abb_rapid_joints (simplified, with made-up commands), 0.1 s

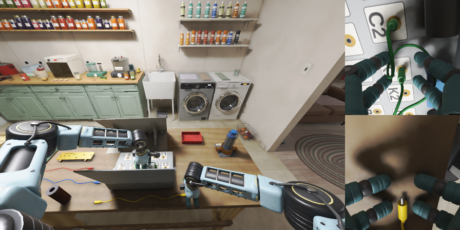R joints 67 10 -106 85 -112 69 61, 389 16 -7, 0 0 -100, -94 -35 0, 24, tips 19 -20 109, 19 20 109, -19 20 109, -19 -20 109. L joints 88 61 -117 108 -101 64 -119, 428 282 66, 1 2 -100, -98 -19 -1, 28, tips 19 22 131, 19 -22 131, -19 -23 131, -19 23 131. Torso joints 817. Base. Camera 138 28 673, 77 25 -59, 30 -95 0
T_ROB_R: MoveAbsJ [67.2,10.3,-106.0,84.6,-111.9,69.3,60.9], v10, fine, tool0;
T_ROB_R: g_MoveTo 23.7;
T_ROB_R: Set_thumb [18.6,-19.8,108.9];
T_ROB_R: Set_index [18.6,20.2,108.9];
T_ROB_R: Set_middle [-18.6,19.7,108.7];
T_ROB_R: Set_ring [-18.6,-19.8,109.0];
T_ROB_L: MoveAbsJ [88.4,60.7,-116.8,107.5,-101.4,63.9,-118.8], v10, fine, tool0;
T_ROB_L: g_MoveTo 27.9;
T_ROB_L: Set_thumb [18.6,22.3,131.4];
T_ROB_L: Set_index [18.6,-21.8,131.0];
T_ROB_L: Set_middle [-18.6,-22.7,131.1];
T_ROB_L: Set_ring [-18.6,22.8,131.4];
Set_torso [817.1];
Set_base [0.0,0.0,0.0];

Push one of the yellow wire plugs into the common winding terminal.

T_ROB_R: MoveAbsJ [67.2,10.4,-106.0,84.7,-112.0,69.2,60.9], v10, fine, tool0;
T_ROB_R: g_MoveTo 22.5;
T_ROB_R: Set_thumb [18.6,-17.3,108.9];
T_ROB_R: Set_index [18.6,17.7,108.9];
T_ROB_R: Set_middle [-18.6,17.3,108.8];
T_ROB_R: Set_ring [-18.6,-17.5,109.0];
T_ROB_L: g_MoveTo 27.8;
T_ROB_L: Set_thumb [18.6,22.2,131.6];
T_ROB_L: Set_index [18.6,-22.5,131.5];
T_ROB_L: Set_middle [-18.6,-22.4,131.1];
T_ROB_L: Set_ring [-18.6,22.4,131.3];
Set_base [0.1,-0.2,0.0];
